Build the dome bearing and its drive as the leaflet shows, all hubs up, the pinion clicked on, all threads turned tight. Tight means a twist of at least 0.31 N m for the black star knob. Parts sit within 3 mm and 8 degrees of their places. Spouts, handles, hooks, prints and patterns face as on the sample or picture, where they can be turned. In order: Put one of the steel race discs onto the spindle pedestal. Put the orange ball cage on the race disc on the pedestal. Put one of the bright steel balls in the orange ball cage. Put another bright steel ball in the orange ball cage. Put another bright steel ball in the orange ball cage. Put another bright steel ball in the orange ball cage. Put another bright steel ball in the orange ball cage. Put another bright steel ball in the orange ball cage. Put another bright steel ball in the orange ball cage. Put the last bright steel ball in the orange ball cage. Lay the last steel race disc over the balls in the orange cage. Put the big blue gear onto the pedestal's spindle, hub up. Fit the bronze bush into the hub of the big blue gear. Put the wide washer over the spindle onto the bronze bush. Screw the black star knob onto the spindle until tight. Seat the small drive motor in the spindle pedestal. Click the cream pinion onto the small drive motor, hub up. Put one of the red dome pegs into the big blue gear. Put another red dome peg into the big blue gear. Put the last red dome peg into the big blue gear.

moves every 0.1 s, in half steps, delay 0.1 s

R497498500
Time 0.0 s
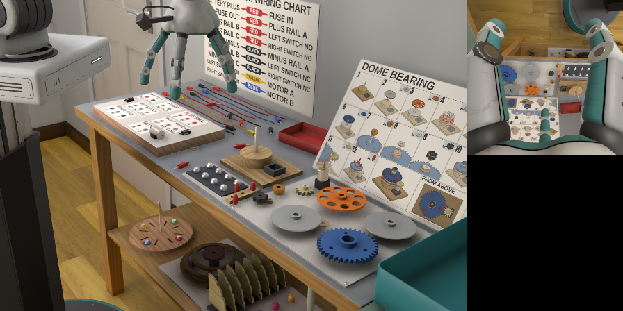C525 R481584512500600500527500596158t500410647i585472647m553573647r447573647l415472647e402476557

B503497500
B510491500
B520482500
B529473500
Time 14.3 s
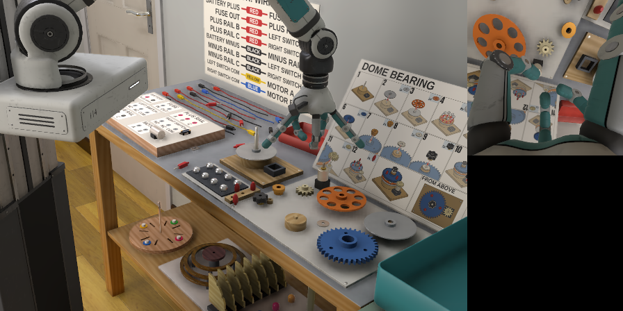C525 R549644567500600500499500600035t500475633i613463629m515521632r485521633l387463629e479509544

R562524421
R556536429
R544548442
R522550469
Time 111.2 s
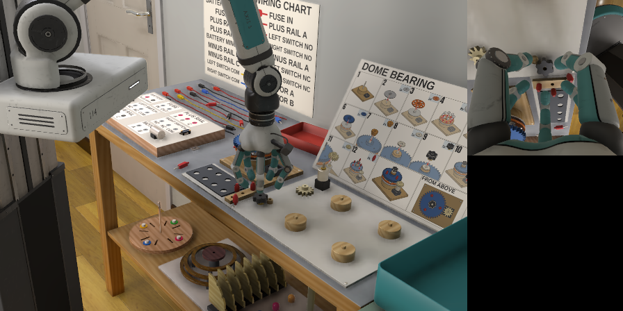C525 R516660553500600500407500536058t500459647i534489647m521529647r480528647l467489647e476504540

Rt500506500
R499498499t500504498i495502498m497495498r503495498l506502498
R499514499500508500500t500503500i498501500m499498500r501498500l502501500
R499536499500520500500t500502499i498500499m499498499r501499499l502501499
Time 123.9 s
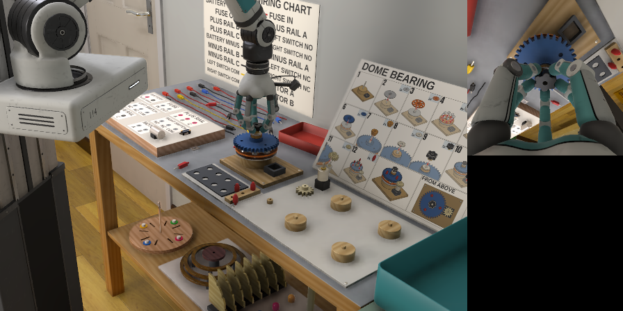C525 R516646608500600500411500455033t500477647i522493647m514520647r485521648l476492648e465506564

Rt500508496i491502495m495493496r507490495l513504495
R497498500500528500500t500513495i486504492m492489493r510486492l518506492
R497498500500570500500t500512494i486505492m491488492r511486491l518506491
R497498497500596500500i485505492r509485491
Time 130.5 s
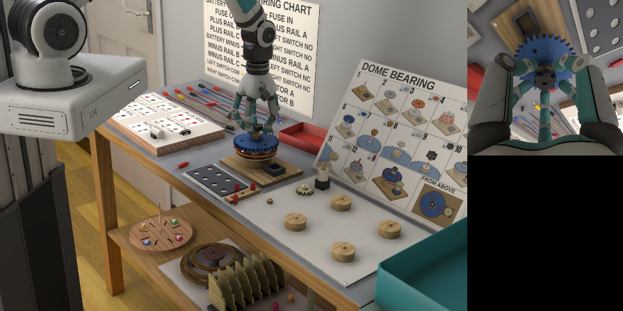C525 R516647608500600500422500563048t500468646i530490646m518526646r481525646l470490647e465506564

R499498499500396500500i501500500l501500500
R499498499500396500500t500504500i498501500m498497500r502497500l504501500
R497498497500396500500i497502500m498496500r503497500l505501500
R497498497500422500500t500505500m497496500r503497500l505501500
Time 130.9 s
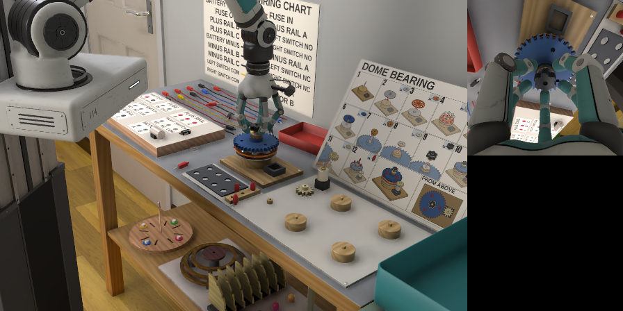C525 R516647608500600500401500489046t500469646i530490646m518525646r481525646l471491647e465506564

R499498499501466499500t500504500i497501501m497496500r503497500l505502500
Rt500504500i496501501m497496500r503496500l505502500
R496498499500500500500t500504500i496501500m497496500l505502500
Rt500505500i495502500m497496500r503496500l500500499
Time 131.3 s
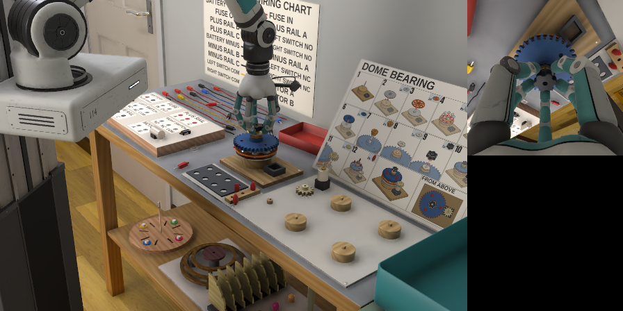C525 R516647608500600500411500455035t500475646i527492647m515520647r485521646l476492647e465506564

R497498497t500499500i495502500m498498500r503496500
Rt500502499i498501499m498498499r501498499l504501498
R499498499500528500500t500509496i491503495m494491495r506492495l513504495
R499498499500570500500t500514494i486504492m491487492r509488492l519506492
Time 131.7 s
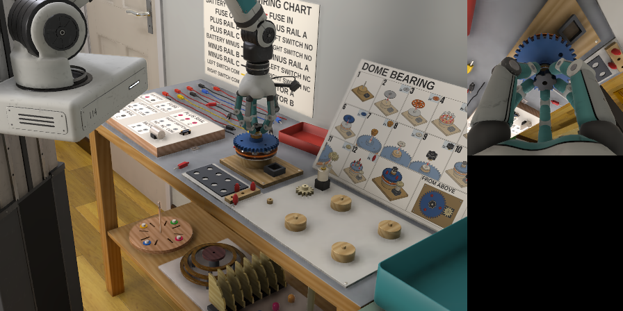C525 R516647608500600500409500458031t500475647i523493647m513518647r486519647l476492647e465506564

R499498499500596500500r508487492l517505492
R497498497500604500500t500513494i485504492m491487492r507486492l518504492
R497498497500606500500t500515492i482505490m489485489r508483490l520504489
R497498497500604500500t500516492i481506489m488483489r509482489l522505488
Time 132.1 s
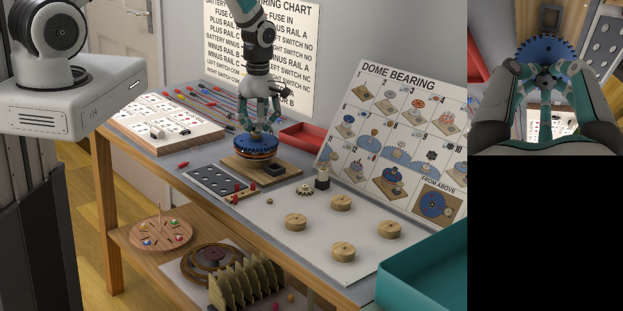C525 R516647608500600500404500528029t500476647i522493646m512517646r488519646l478494647e465506564

R497496497500604500500
R499496499500604500500i481505490
R499496499500604500500m489483489
R499496499500606500500
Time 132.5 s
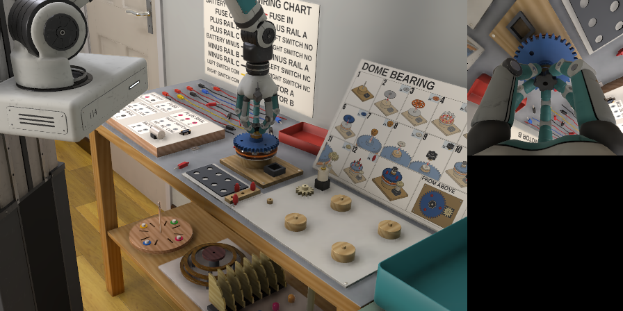C525 R516647608500600500452500588028t500477647i522494646m512517646r488519646l478494646e465506564

R499496499500606500500
R499496499500604500500
R499496499500604500500i481504490r508481489l522504489
R499496499500604500500
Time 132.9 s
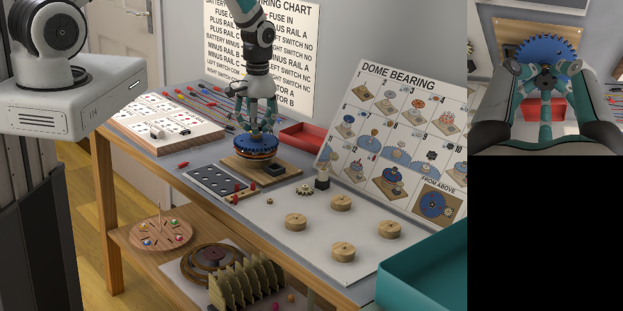C525 R516647608500600500529500596028t500477647i522494646m512517646r488518646l478494646e465506565

R499496499503604500500
R499498499503604500500
R499498499500606500500
R499496499500606500500
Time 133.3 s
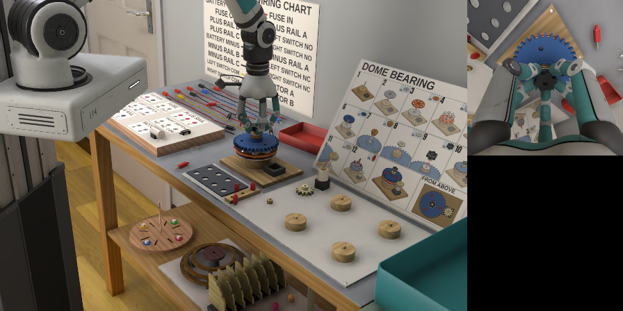C525 R516647608500600500589500546028t500476647i522493646m512517646r488518646l478493647e465506564

R499498499501604499500m490484489r507481489l522504488
R499498499501604499500
R499496499500604500500
R499498499500604500500
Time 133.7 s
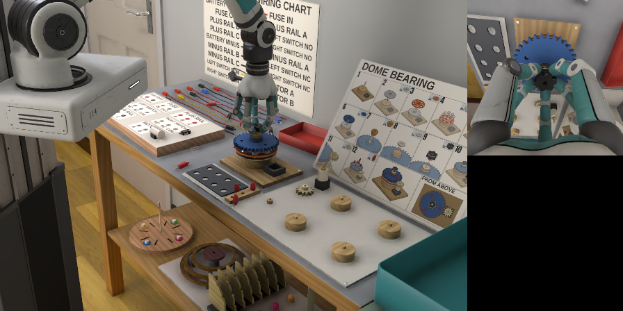C525 R516647608500600500595500469028t500476647i522493646m512517646r488518646l478493647e465506565

R499498499501604499500
R499496499501606499500
R499498499500606500500
R499498499500604500500
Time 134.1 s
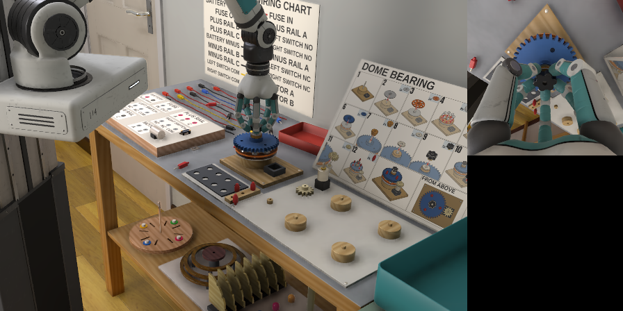C525 R516647608499600500544500410028t500476647i522493646m511517646r488518646l478493647e465506564

R499496499500604497500t500516491m492484490r506482489
R499498499499604499500
R499498499500604500500
R499496499500592500500
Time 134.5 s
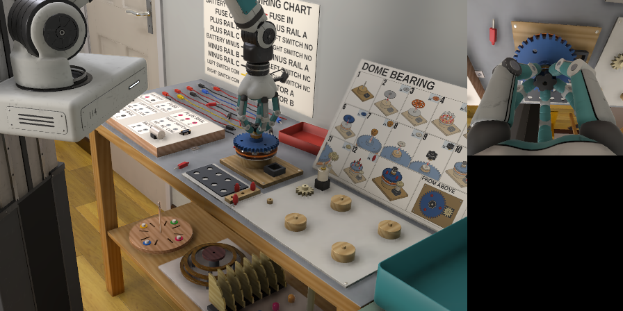C525 R516647608499600500467500406028t500476646i522493646m512517646r488518646l478493647e465507565

R499496499499552499500
hold
hold
R499496499500500500500t500515493i483503491m493486492r507485492l520504490
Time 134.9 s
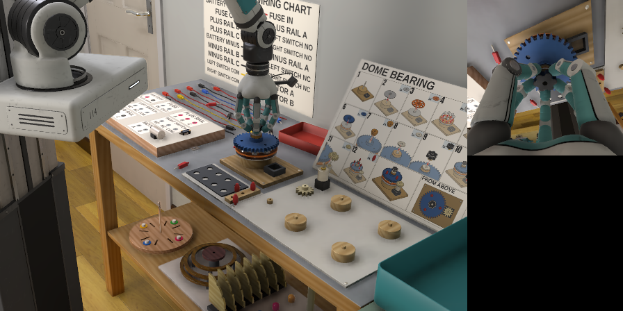C525 R516647608500600500438500422028t500476646i522493646m512517646r488518646l478493647e465506565

R499494499t500507497i492501497m497493497r502492497l510502496
Rt500499500i500500501m500499500r499500500l501500500
R499494499500492500500i501500500m500500499l499500500
R499496499500456500500m500500499r500500499
R499496499500416500500t500500499i500500499m501500499r500500499l500500499
R499498499500398500500t500498499i501499499m502500499r499501499l499500499
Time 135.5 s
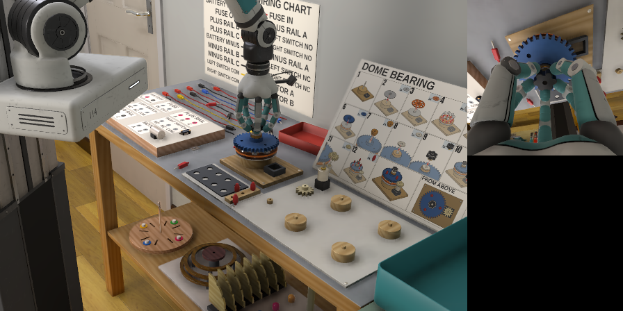C525 R516647608500600500450500414032t500474647i524493647m512519646r486519646l476492647e465506564

R497498497501396499500t500494499i505497499m505504499r497505500l494498499
R496498499501396499500t500494500i507497500m507506500r496506501
R497498500500396500500t500497500i505498500m507507500r496506501
R499498499500396500500t500499501i502499501m503503501r498503501
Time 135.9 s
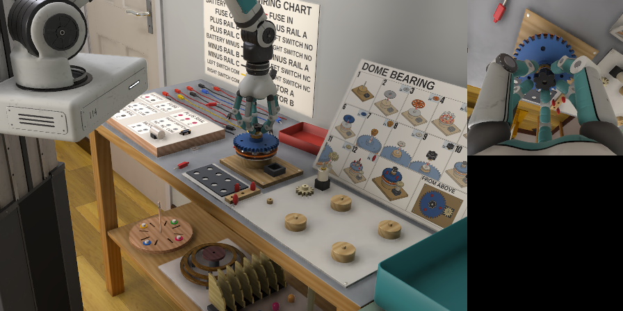C525 R516647608500600500525500403042t500469646i528491646m516523646r484523646l472491646e465506564

R497498497500396500500
R497498497500396500500
R499498499500396500500m499499500
R499498499500396500500
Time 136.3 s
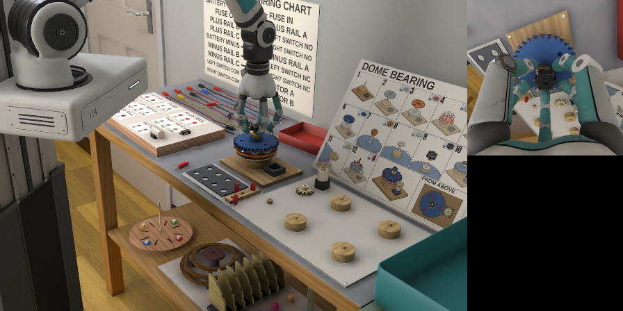C525 R516647608500600500587500450048t500468647i530490647m519526646r482526647l470490646e465506564

R499498499500396500500
R497498497500396500500
R497498497500396500500
R497498500500396500500
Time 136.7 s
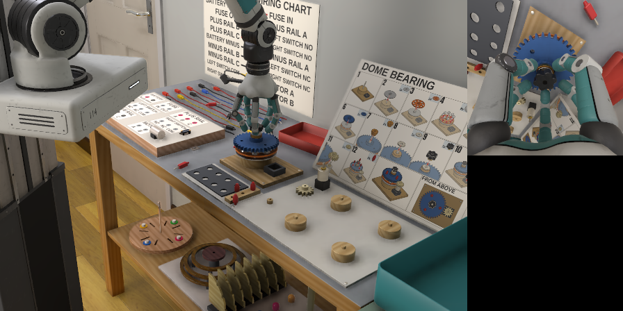C525 R516647608500600500596500527047t500468647i530490647m519525646r482526647l470490646e465506564

R497498500501396499500
R499498499501396499500
R497498497500396500500
R499498499500396500500
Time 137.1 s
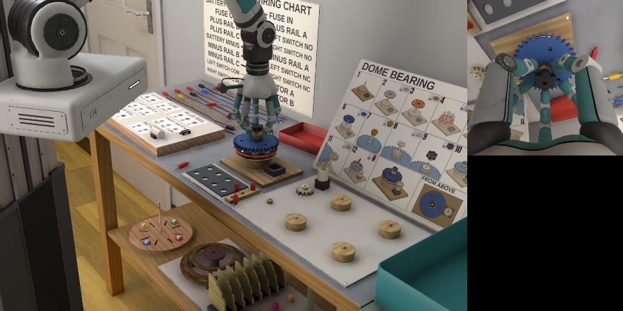C525 R516647608500600500548500588047t500468647i530490647m519525646r482526647l470490646e465506564

R499498499500394500500
R499498499499394499500
R497498497499396499500
R496498499500396500500
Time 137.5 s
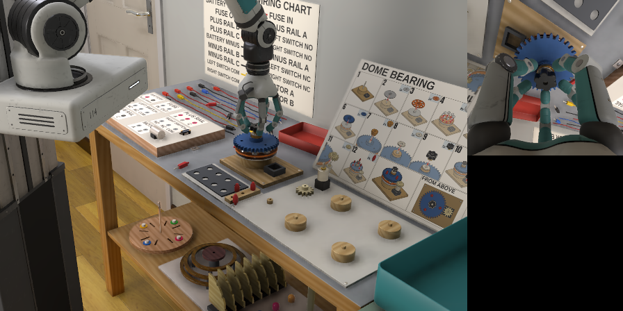C525 R516647608500600500471500596047t500468647i530490647m519525646r482526647l470490646e465506564

R499498499500396500500
R499498499500396500500
R499498499500396500500
R497498497500396500500t500502500i499500500r500499500
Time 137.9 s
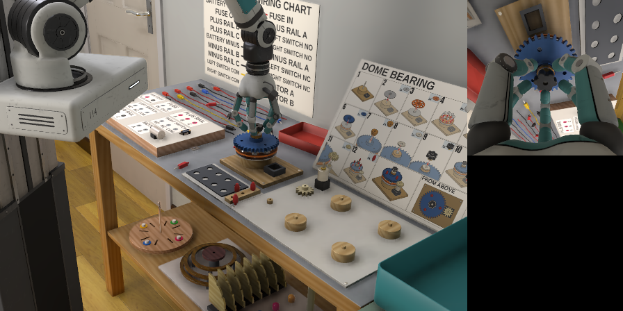C525 R516647608500600500411500546047t500468647i530490647m519525646r482526647l470490646e465506565

R497498497500396500500t500505500i496501500m498497500r503496500l503501500
R497498500500396500500t500506500i495502500m497496500r503495500l504501500
R497498500501424499500t500506500i495502500r503495500l504501500
R497498497501466499500t500506500i495502500m497496500r503495500l504501500
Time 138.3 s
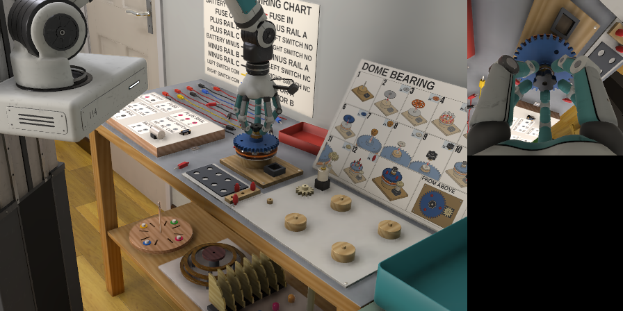C525 R516647608500600499405500469041t500472647i527491647m517523646r484523647l472491646e465506565

Rt500506500i495502500m497496500r503495500l504501500
Rt500500499i494502499m497496500r504495499l504501500
Rt500500499i499500499m500500499r501499499l504502500
Rl504502500
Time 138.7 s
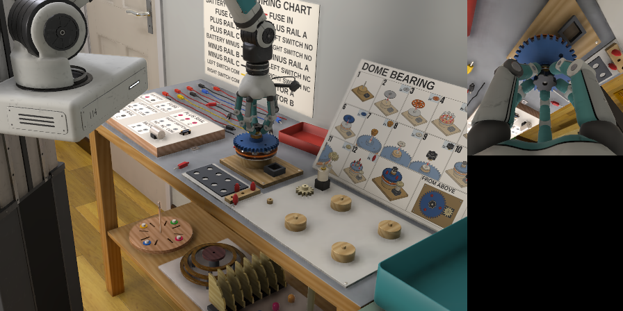C525 R516647608501600500411501455033t500476648i523493648m515520647r486519648l476492646e465506564

Rt500503499i496501498m498498499r503497498l501501499
R499498499500528500500t500509496i487504495m493490496r508490495l508503496
R499498499500570500500t500513494i482506491m489485492r511486491l514504492
R499496499500596500500m490487493r510487492
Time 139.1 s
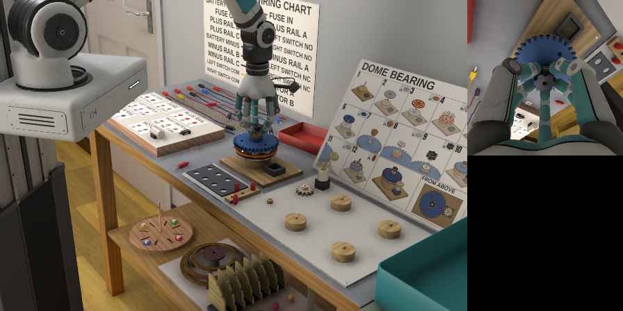C525 R516647608500600500405500470030t500476647i522492647m514519646r487517647l478494646e465506565

R499496499500604500500t500512494i483507491m490487492r511486491l515503492
R499496499500604500500t500515493i480508489m489484490r512484490l518503491
R499496499501604499500t500516492i478509488m488482489r514483488l519503490
R499496499501606499500
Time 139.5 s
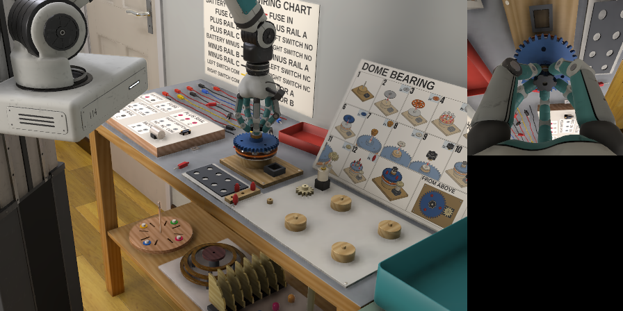C525 R516647608500600500411500546029t500477647i522492647m513519646r487517646l479494645e465507565

R499496499500606500500
R499496499500604500500
R499496499501604499500
R499496499501604499500
